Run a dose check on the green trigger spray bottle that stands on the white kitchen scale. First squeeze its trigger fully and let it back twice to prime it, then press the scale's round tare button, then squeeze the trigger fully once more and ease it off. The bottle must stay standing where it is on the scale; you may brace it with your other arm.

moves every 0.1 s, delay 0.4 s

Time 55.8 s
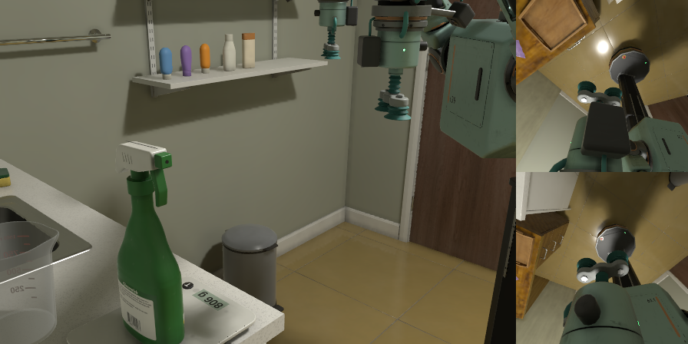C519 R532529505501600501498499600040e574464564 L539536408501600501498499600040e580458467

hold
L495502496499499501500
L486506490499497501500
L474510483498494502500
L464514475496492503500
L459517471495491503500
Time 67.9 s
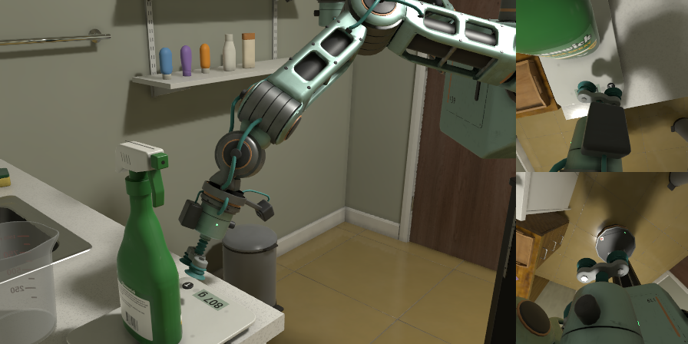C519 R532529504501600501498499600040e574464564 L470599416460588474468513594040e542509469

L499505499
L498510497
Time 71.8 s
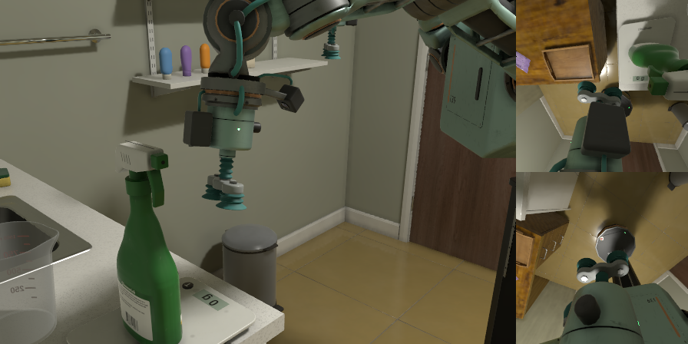C519 R532529505501600501498499600040e574464564 L486554376491598480459515590040e556493430

L491501506498517496500
L492501505498517495500
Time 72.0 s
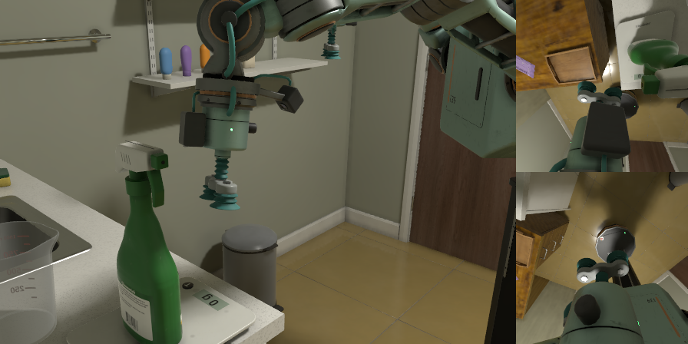C519 R532529504501600501498499600040e574464564 L484554377491598480469517593040e555494430

L492501506498517495500
L492501507498516496500
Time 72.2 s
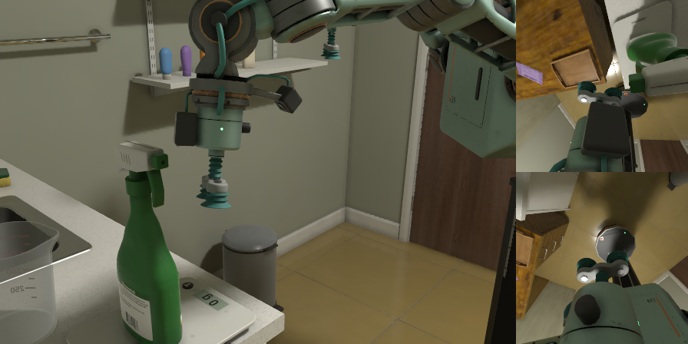C519 R532529505501600501498499600040e574464564 L483555378492597479481519596040e555496429

L492501507498516496500
L493501507498517496500
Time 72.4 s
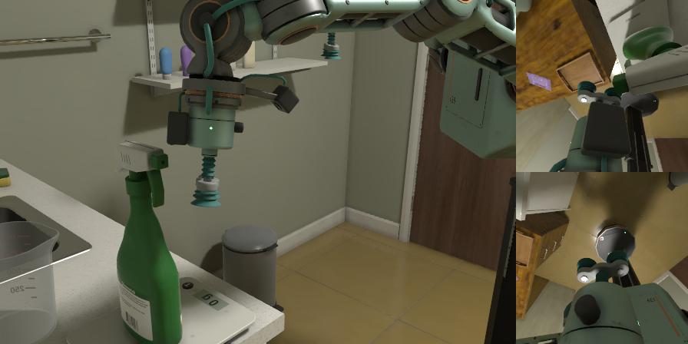C519 R532529505501600501498499600040e574464564 L481555379492597479495521598040e554500428

L493500507498517496500
L492501508498513496500
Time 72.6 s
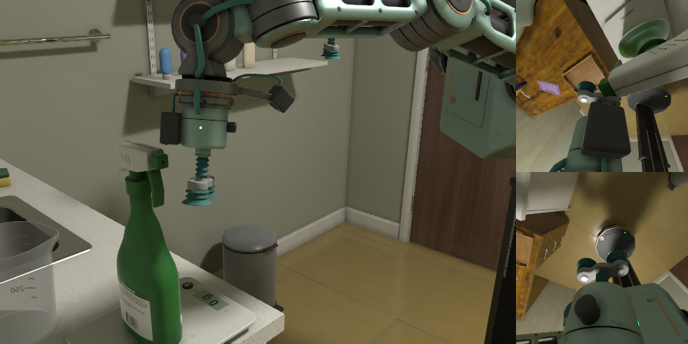C519 R532529504501600501498499600040e574464564 L479555381493597478508522597040e553503427

L491500508498509497500
L491500508497505497500
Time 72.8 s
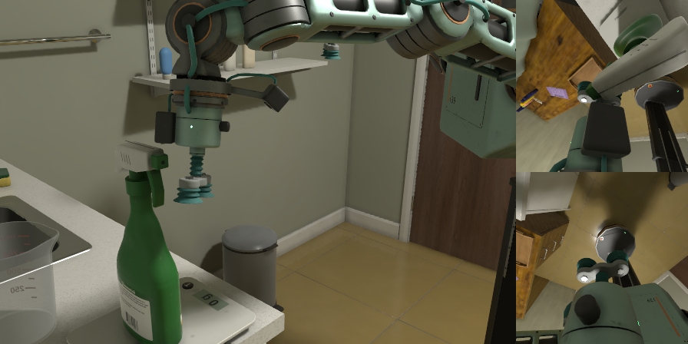C519 R532529505501600501498499600040e574464564 L477555382493597477521523595040e552506426

L492500508496501496500
L495500506494500495500
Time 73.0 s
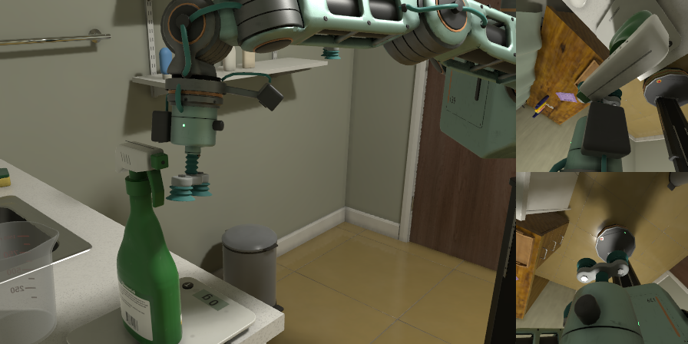C519 R532529504501600501498499600040e574464564 L475555384494597477533524591040e552508426

L498500503494500494500
L499504501495500495500
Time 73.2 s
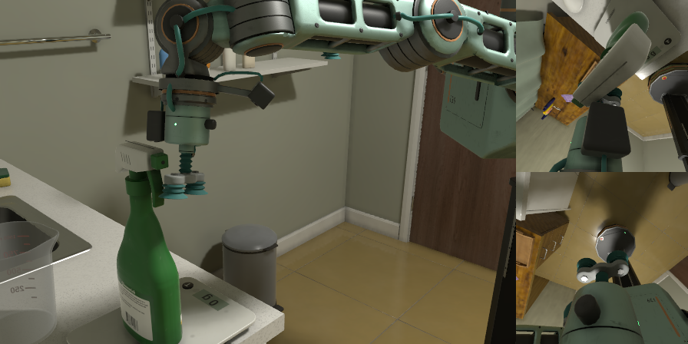C519 R532529504501600501498499600040e574464564 L473556385494597476539525589040e551510426

L500509499497500497500
L501515497497500497500e496505504
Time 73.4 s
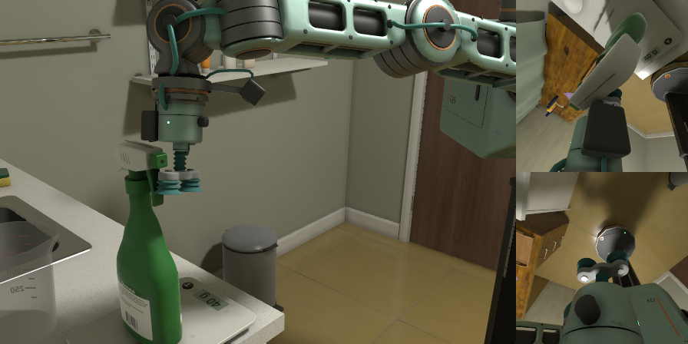C519 R532529505501600501498499600040e574464564 L472556387498596472540526588040e549513427

L500521496497500495500e496508506
L499523497499500496500e497508503
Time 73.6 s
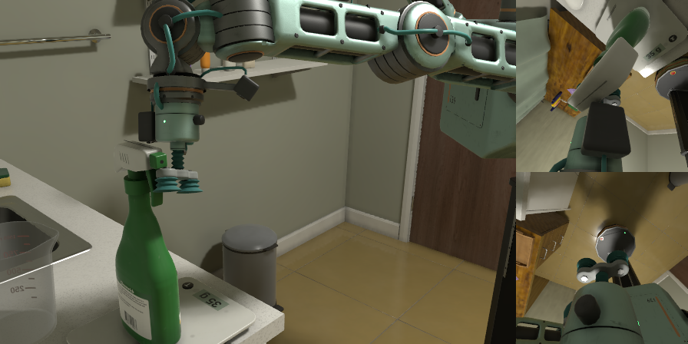C519 R532529505501600501498499600040e574464564 L472556387502595469541528587040e548515429

L498524498502500498500e499504500
L497525498503500499500e500503499
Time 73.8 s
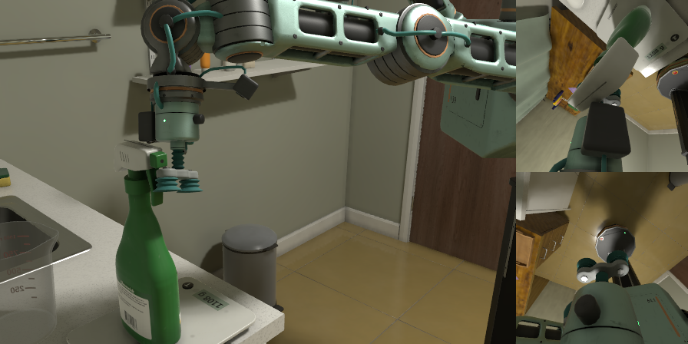C519 R533528505500600501498499600040e574464564 L472555387502594467541529586040e548516429

L497525499504500500500e500502499
L497525500505500500500e500502499
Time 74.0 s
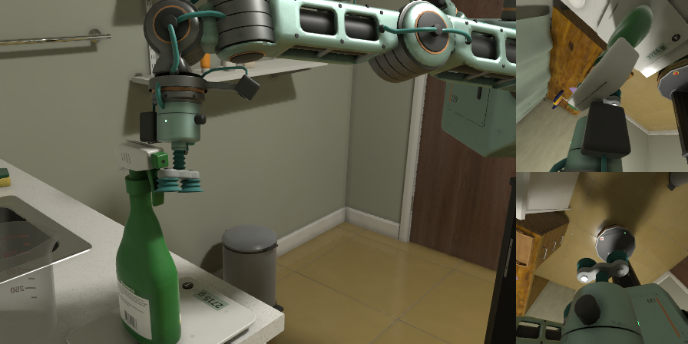C519 R534528505500600501498499600040e573464564 L472556387501594467541530586040e547516430

L498524500505500501500e501500498
L497524499505500502500e501501497
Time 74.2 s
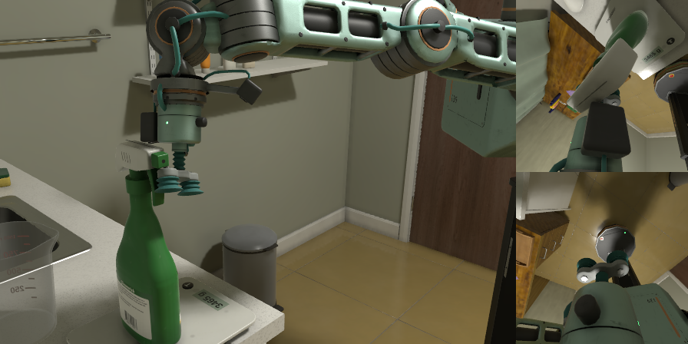C519 R534528505500600501498500600040e574464564 L472556388497596471540528587040e548514430

L497523499506500502500e501502496
L497523499506500501500e501504496
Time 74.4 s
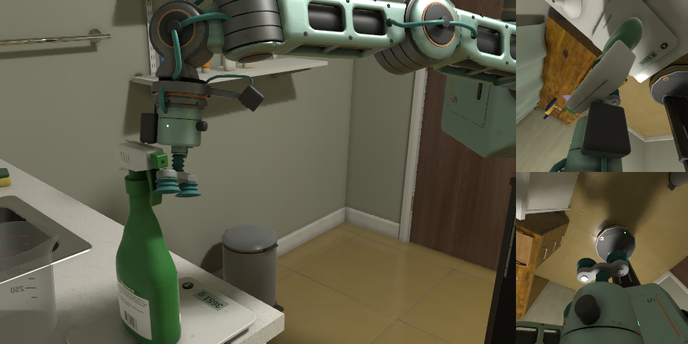C519 R534528505500600501498499600040e574464564 L471557388493597475539525589040e549513429

L496523499506500500500e501505496
Le501506496
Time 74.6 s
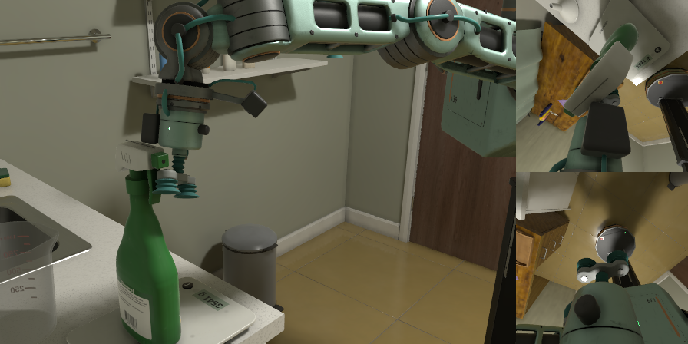C519 R534528505500600501498499600040e574464564 L471558389489597479538524590040e549511428

hold
hold
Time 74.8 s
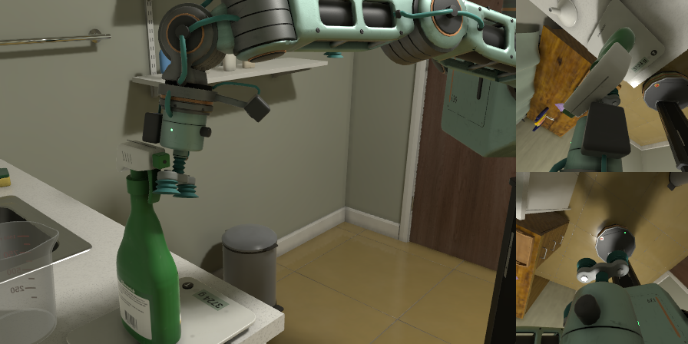C519 R534528505500600500498500600040e574464564 L470558390485597483537522590040e550509428

hold
L497523498504501499500
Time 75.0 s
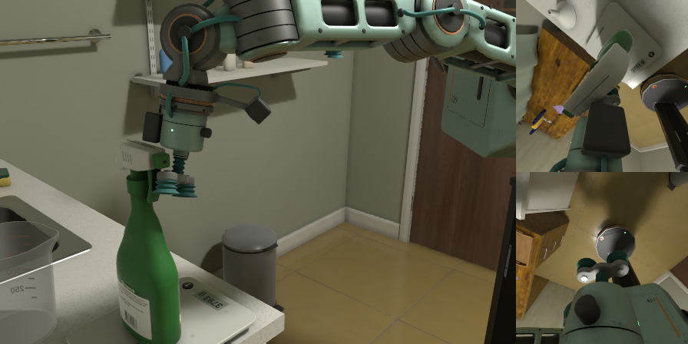C519 R534528505500600501498499600040e574464564 L470558390484597484536521591040e551508428

L496523499505501500500
hold
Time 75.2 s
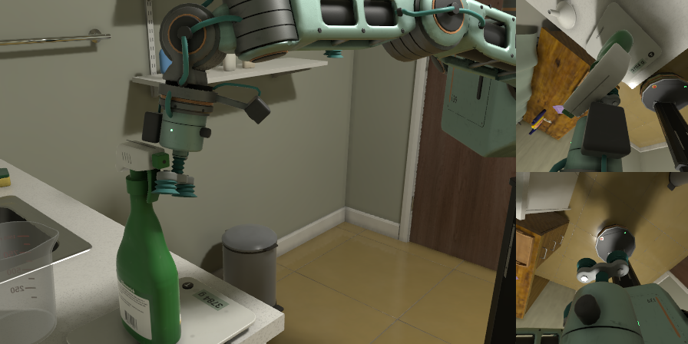C519 R534528505500600501498499600040e574464564 L470558390484597484536521591040e550508428

L497523498504500499500
hold
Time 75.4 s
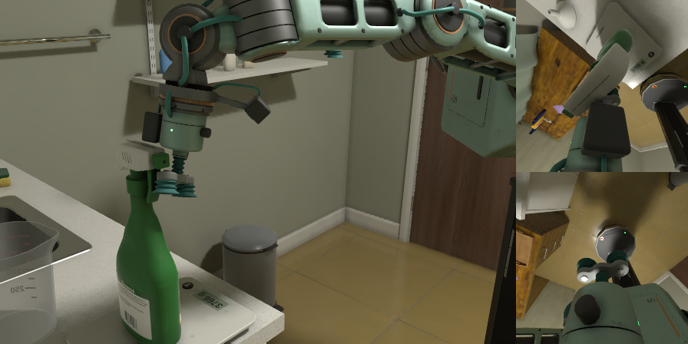C519 R534528505500600501498499600040e574464564 L470558390484597484536521591040e550508428

hold
hold
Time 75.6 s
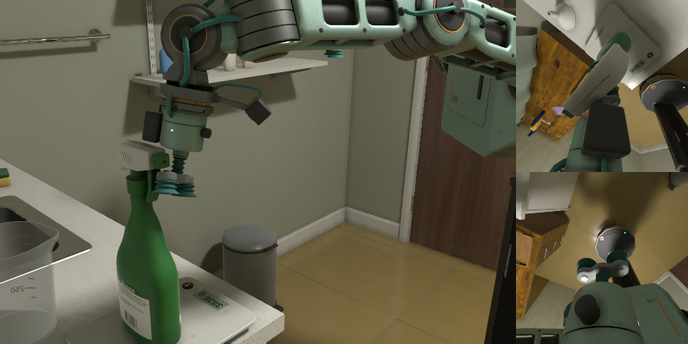C519 R534528505500600501498499600040e574464564 L470558390483597485536520591040e551508427

L497523498503501497500
L497523497502501496500
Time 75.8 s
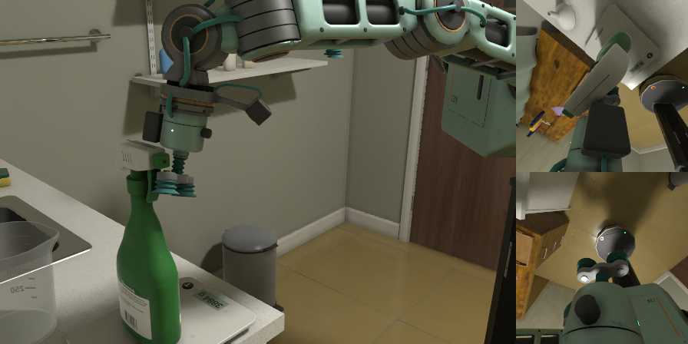C519 R534528505500600501498499600040e574464564 L470558390482597485536520591040e551507428

L498522496500500495500
L499522496499500495500
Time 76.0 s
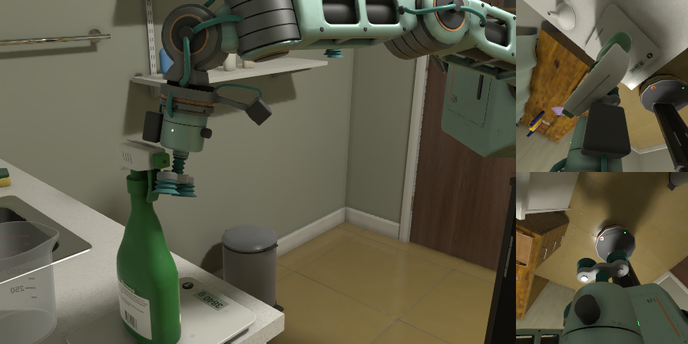C519 R534528505500600501498499600040e574464564 L470558390482597485536520591040e551507428

L500521496497501494500
L500521496496501492500
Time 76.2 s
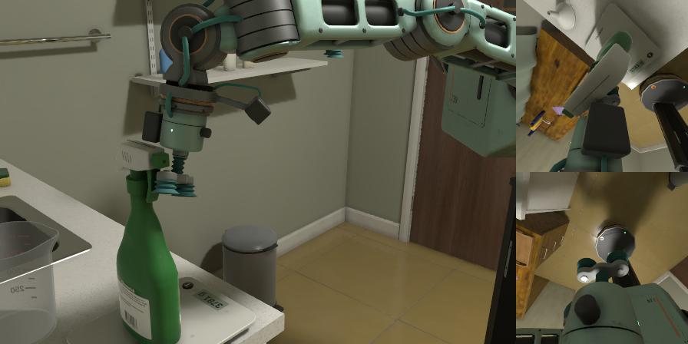C519 R534528505500600501498499600040e574464564 L470558390484597485536520591040e551508428

L500520495496500491500
L500519494495500491500
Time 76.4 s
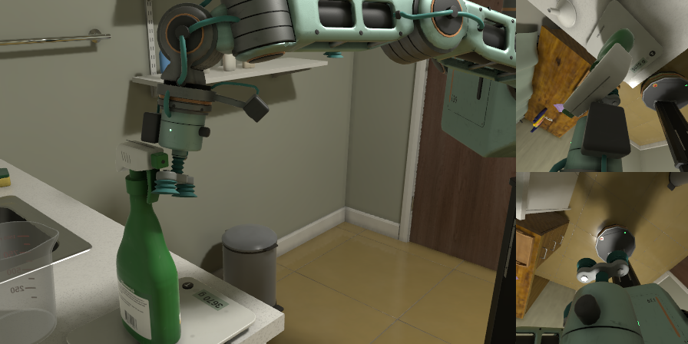C519 R534528505500600501498499600040e574464564 L470558390486597482536521591040e550509428

L501519495494501490500
L501519495493501490500
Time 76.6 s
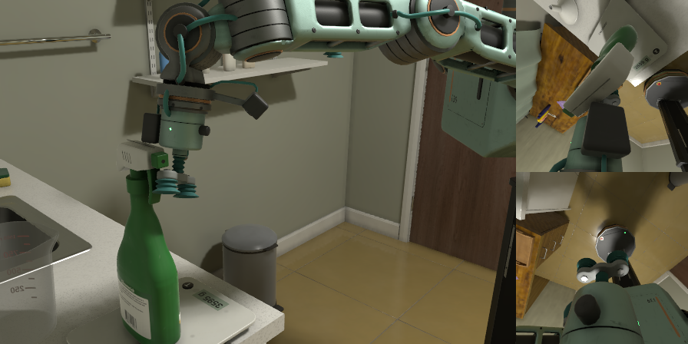C519 R534528505500600501498499600040e574464564 L471558389489597479537524590040e550509429

L501519495493501489500
L501519495493500489500
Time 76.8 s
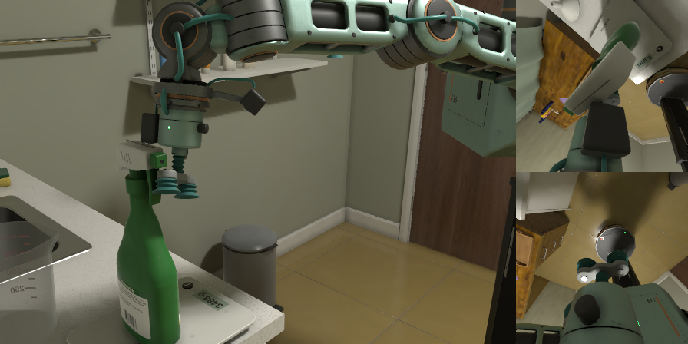C519 R534528505500600501498499600040e574464564 L471557389492597476538525589040e549511429

L501519496493500490500
L501518497494501491500
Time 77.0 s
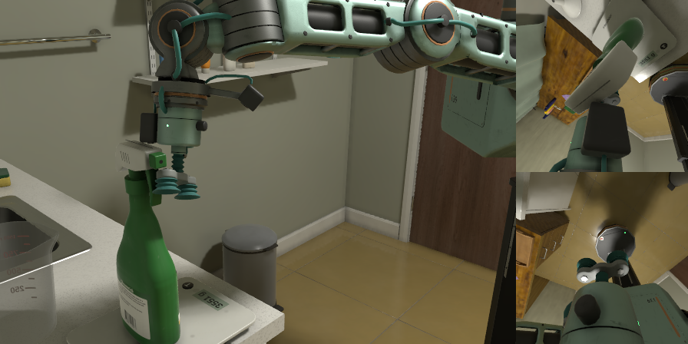C519 R534528505500600501498499600040e574464564 L471557388495596473539526588040e549512429

L502514497496501493500e497500507
L502508497498500495500e498493508
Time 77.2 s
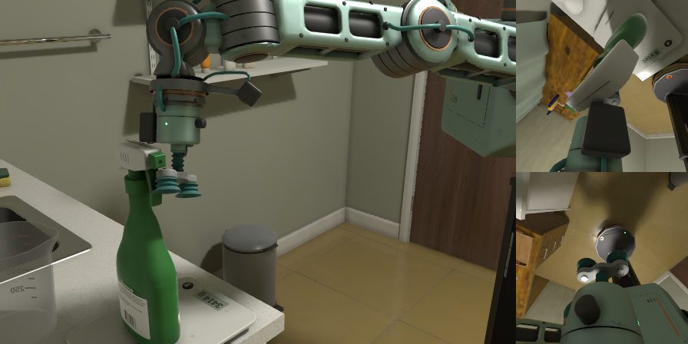C519 R534528505500600501498499600040e574464564 L471556388498596471540528588040e548514429

L501503498499500496500
L501499499500500498500
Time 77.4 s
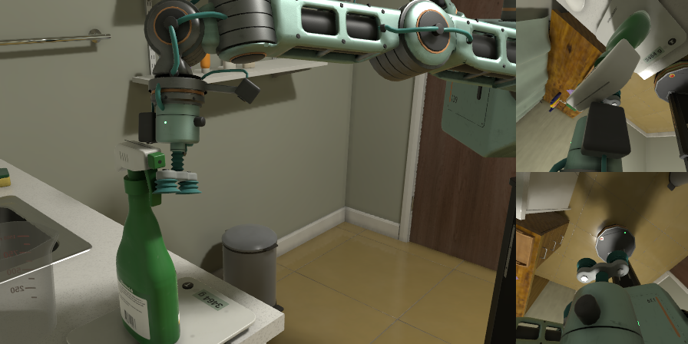C519 R534528505500600501498499600040e574464564 L472556387500595468540529587040e548515430

L503499497503500503500
L507499495506500506500
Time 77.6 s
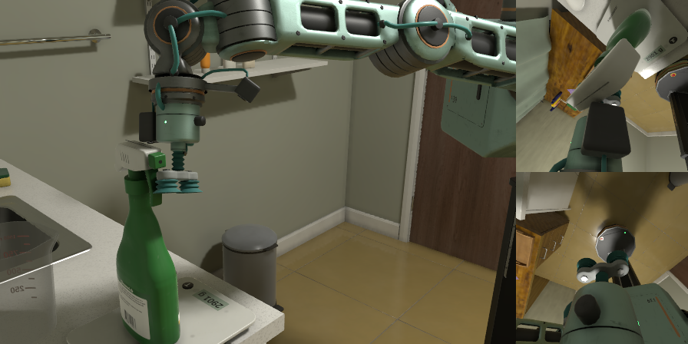C519 R533528505500600501498499600040e574464564 L472556387500595468540529587040e548514431

L513499490506500506500
L517499484505500505500
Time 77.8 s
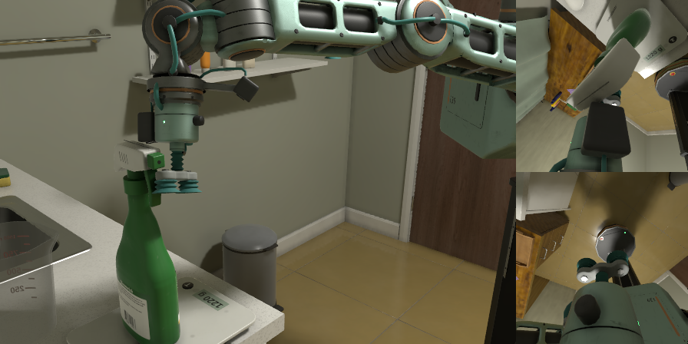C519 R532529505501600501498499600040e574465564 L471556387501595469541528587040e548512431

L520499482
L523499483502500501500
